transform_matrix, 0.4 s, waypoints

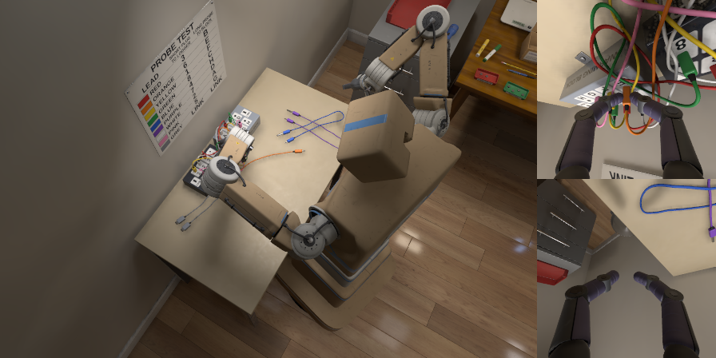R 384 -373 156, 53 -27 -80, 45 89 0, 21, tips 0 -19 146, 0 18 146. L 572 112 86, 59 -21 -78, 32 95 -2, 6, tips 0 12 145, 0 -11 146. Base. Camera -131 543 1389, 32 -28 -90, -69 -73 -2
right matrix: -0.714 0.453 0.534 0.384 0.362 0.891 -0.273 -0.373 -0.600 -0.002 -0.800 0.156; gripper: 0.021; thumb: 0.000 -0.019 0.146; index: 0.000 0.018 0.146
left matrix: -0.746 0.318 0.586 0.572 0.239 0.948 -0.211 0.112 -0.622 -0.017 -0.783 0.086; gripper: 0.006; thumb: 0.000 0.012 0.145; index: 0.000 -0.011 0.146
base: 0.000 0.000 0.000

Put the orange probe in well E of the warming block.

right matrix: -0.714 0.453 0.534 0.384 0.362 0.891 -0.273 -0.373 -0.600 -0.001 -0.800 0.156; gripper: 0.020; thumb: 0.000 -0.020 0.146; index: 0.000 0.019 0.146
left matrix: -0.746 0.317 0.585 0.541 0.238 0.948 -0.209 0.123 -0.621 -0.016 -0.783 0.116; gripper: 0.023; thumb: 0.000 0.019 0.147; index: 0.000 -0.019 0.147
